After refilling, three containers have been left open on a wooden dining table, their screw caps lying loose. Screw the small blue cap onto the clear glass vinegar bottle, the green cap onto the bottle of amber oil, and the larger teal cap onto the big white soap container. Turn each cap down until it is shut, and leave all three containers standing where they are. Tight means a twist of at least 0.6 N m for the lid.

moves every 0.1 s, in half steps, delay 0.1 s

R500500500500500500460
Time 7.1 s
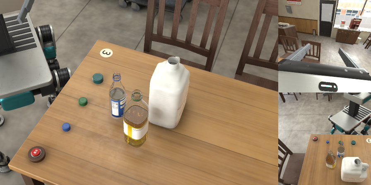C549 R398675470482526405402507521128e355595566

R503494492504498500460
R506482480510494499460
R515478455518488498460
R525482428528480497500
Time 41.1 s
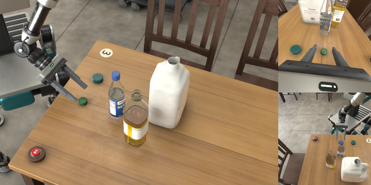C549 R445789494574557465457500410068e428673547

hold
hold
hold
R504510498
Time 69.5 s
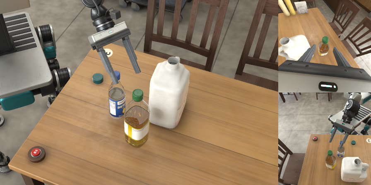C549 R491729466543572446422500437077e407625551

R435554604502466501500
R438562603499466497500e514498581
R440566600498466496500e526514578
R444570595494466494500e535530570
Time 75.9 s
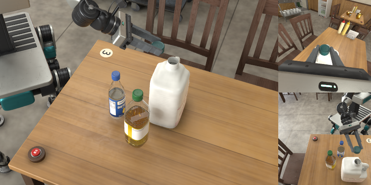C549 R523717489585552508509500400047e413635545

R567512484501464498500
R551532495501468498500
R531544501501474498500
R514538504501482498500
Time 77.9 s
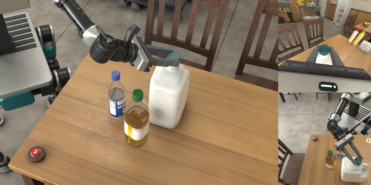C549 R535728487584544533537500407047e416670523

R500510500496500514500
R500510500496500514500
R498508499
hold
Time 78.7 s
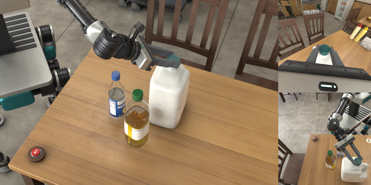C549 R535730487579552532537500407047e417672524

R500506500
R500512500
R500514500499500502500
R501510498499504502500
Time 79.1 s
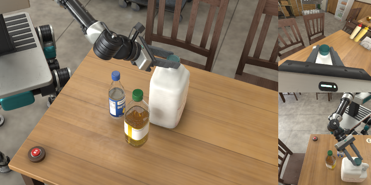C549 R535731487579552532537500407047e417673524

R501506498500516500500
R502506497500530500500
R500506496499540502500
R500508496499544502500
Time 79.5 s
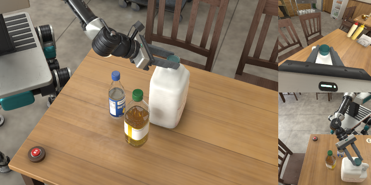C549 R535731487582552523527501404047e418667528

R500508496499546502500
R500508496499546502500e509442568
R500508496499546502500
R499508497499546502500
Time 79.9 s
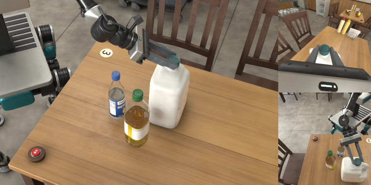C549 R535731486585552500500500400047e420653539

R498508496501546503500
R498508496501546503500
R498508496501544503500
R498508496501544503500
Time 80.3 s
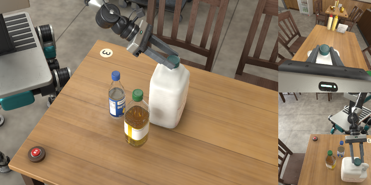C549 R535731486582552476472500404047e421647550

R496510495501546503500
R496510495501546503500
R496510495501546503500
R496508495501546503500
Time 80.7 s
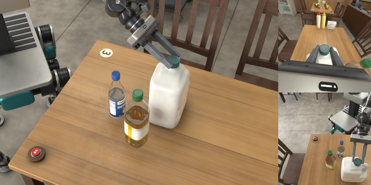C549 R535731485571552453444500417047e426650567

R495508497502546501500
R495508497502546501500
R495508497502544501500
R495508497502544501500
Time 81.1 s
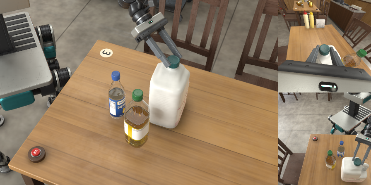C549 R535731485558552437426500433047e428656575

R495508497502544501500
R495508497502546501500
R495508497502544501500
R495508497502540501500
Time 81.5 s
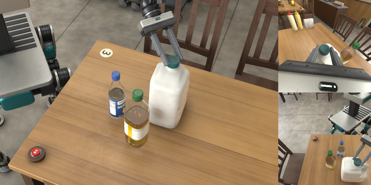C549 R534731485539552424411500455047e431666575

R494508498502530501500
hold
hold
hold
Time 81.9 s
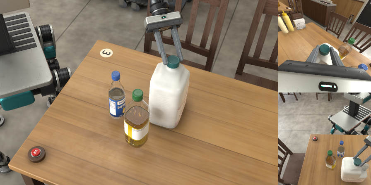C549 R534731484526552419405501470047e432679566

hold
R496508500503502502513
hold
hold
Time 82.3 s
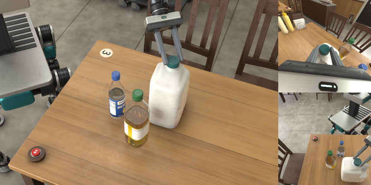C549 R534731484526552419405500470047e432680565

hold
hold
hold
hold
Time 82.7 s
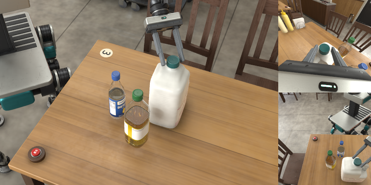C549 R534732484525553419404500470060e432680565

R500500500500500500500
R501500498500498500500
R503498499498486499500
R503494499498476499500
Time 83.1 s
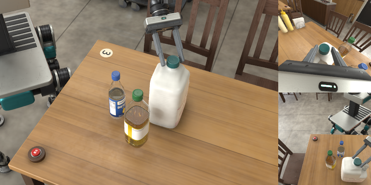C549 R534732484527553419405500468060e432678567

R502492504498466499500
R501496503500460500500
R501500503500454500500
R501500503500452500500
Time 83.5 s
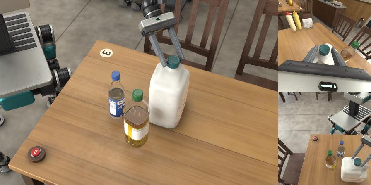C549 R534731484545552427415500448060e430664576

R502500504500452500500
R503500502502452501500
R503500502502452501500
R503500502501452498500
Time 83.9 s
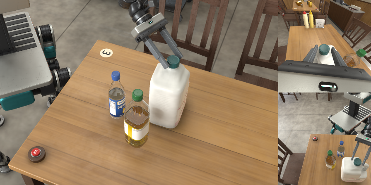C549 R534731485561552441430500428060e428656575

R502500504501452498500e477454425
R502500504500452500500
R501496503500452500500
R502498504500452500500
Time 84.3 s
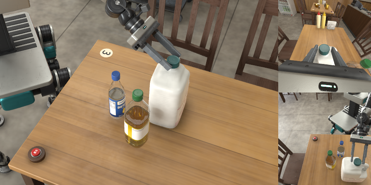C549 R535732485576552460453500411060e425649564

R502498504503450499500
R503500502503450499500
R502498501501452498500
R501500503500452500500
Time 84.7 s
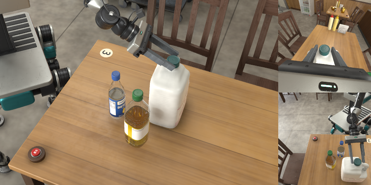C549 R535731486584552484481500402060e420646547

R498500503500452500500
R497500501500452500500
R497502501500452500500
R501502503500452500500
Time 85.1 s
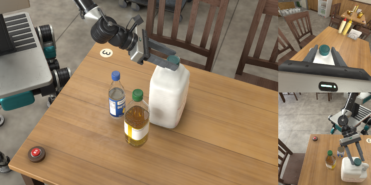C549 R535731487585552508510500400060e418652536

R499502502500454500500
R498502503500462500500
R496500502500474500500
hold
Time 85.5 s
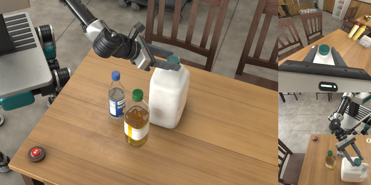C549 R535732487580552529535500406060e417668525

hold
hold
R501500498501500498460
R500502500501500498460
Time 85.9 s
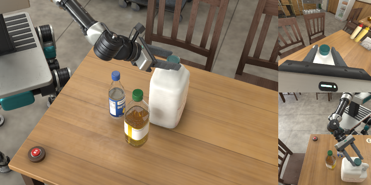C549 R535731487579552532538500408059e416673522

R500500500500500500460
R500502500500500500490
R500502500500500500490
R500502500500500500490
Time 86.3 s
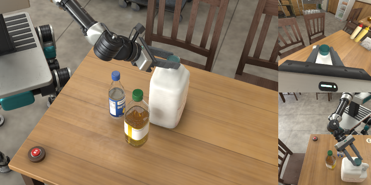C549 R535731487579552533538500408046e416674522

hold
hold
hold
hold
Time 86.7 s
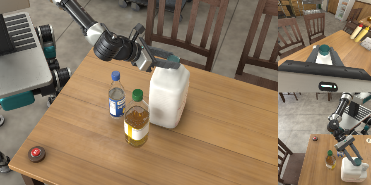C549 R535731487579552533538500408046e416674522

R501504498500514500500
R502508497502530501500
R502508497499542502500
R502508497501546503500
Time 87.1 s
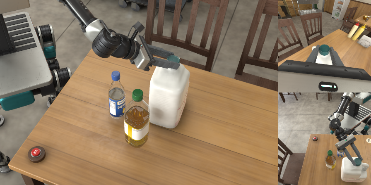C549 R535731487582552525528500404046e417667526

R502508497501546503500
R500508496501546503500
R500508496501546503500
R500510496501544503500e508462558
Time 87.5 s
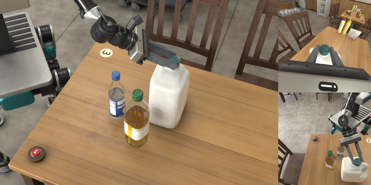C549 R535731486586552501501500400046e418652536

R499510497501544503500
R499510497501546503500
R498510496501546503500
R498510496501546503500
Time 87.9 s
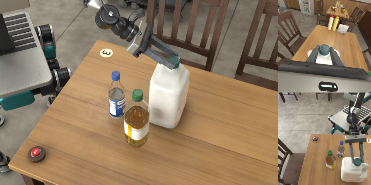C549 R535731486583552478474500403046e420646547

R498512496502544504500
R496512495502546504500
R496512495503546502500
R496512495503546502500
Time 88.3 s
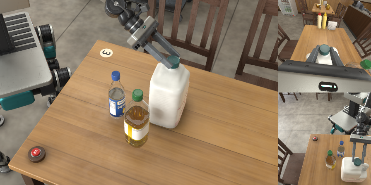C549 R535731485574552456449500414046e424648562

R496512495503546502500
R496510495503546502500
R496510495503546502500
R496510495503544502500
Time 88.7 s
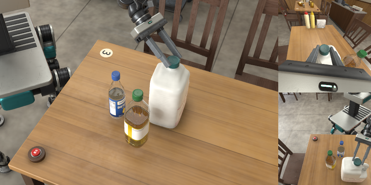C549 R535731485559552438427500431046e428656575

R496510495502544501500
R496510495502544501500
R496510495502546501500
R495510497502542501500
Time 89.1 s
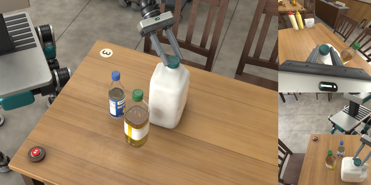C549 R534731485540552424412500453046e431666577

R495510497503530499500
hold
hold
hold
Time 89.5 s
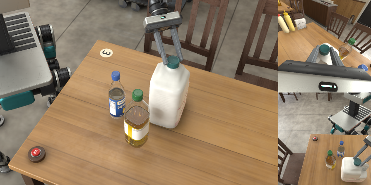C549 R534731485528552419405500468046e432678569

R497510498
R497510498502502501514
hold
hold
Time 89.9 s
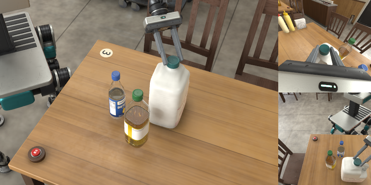C549 R534732484527552419405500468058e432678568

hold
hold
R503498499500488500500
R504494500500474500500
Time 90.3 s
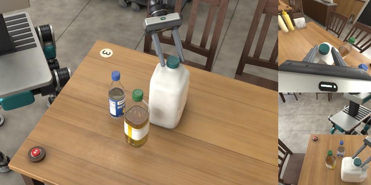C549 R534733484527553419405500469060e432679568

R503492502500462500500
R502496504501456498500
R501500503501454498500
R502500504500452500500
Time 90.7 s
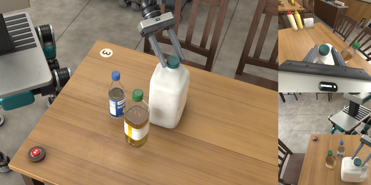C549 R534732484547552429416500445060e430663577

R502500504500452500500
R502500504500452500500
R502500501500452500500
R502500504500452500500
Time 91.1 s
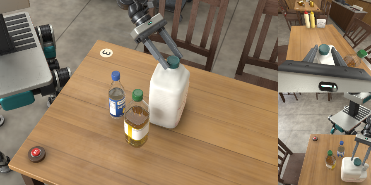C549 R535732485565552445435500424060e427654572

R503500502500452500500e470448402
R502500504501452498500
R502498504501452498500
R502498504503452499500
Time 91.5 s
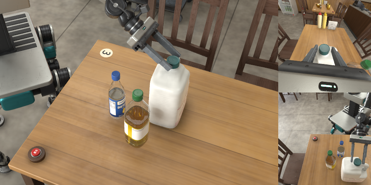C549 R535732485577552462456500410060e424647561

R502496504502452501500
R502496501500452500500e470508407
R500496500500452500500
R499502502500452500500
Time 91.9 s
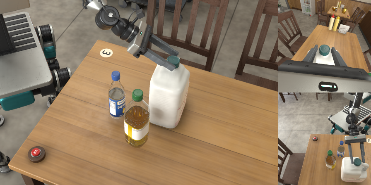C549 R535731486585552488486499401060e417646540

R499502502503452499500
R499502502502452501500
R499500502500452500500
R499500502500452500500
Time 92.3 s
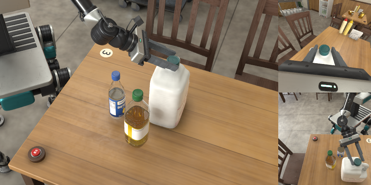C549 R535731487585552510512500401060e416653532

R497502501500458500500
R499502502501466498500
R498502503501476498500
hold
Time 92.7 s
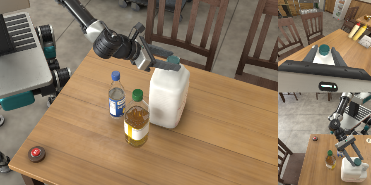C549 R535732487580552530535500406060e416669523

hold
R502498501500500500460
R502498501500500500460
R502498501500500500460
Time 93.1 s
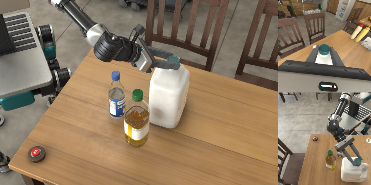C549 R535732487579552533538500408047e415675521

R502498501500500500490
R502498501500500500490
R502498501500500500490
hold
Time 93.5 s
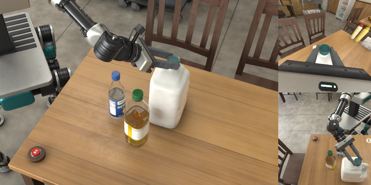C549 R535732487579552533539500408047e415675521

hold
hold
hold
R504502498500516500500
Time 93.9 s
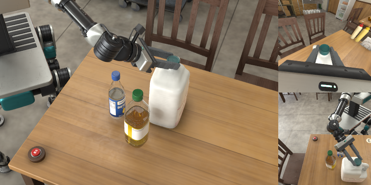C549 R535732487579552533539500408047e415675521

R504506498500532500500
R502506497500544500500
R502506497502546501500
R502506497502546501500
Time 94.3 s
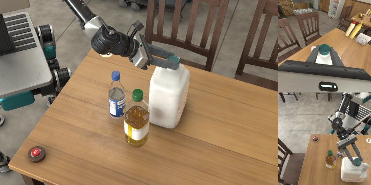C549 R535732487584552516518500402047e416657529

R502506497502546501500
R502506497502546501500
R500506496502546501500
R500508496502544501500
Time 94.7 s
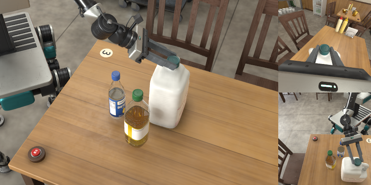C549 R535732486585552495494500400047e416649535

R500510496502544501500
R499514494502546504500
R498516496502546504500
R496520495502546504500
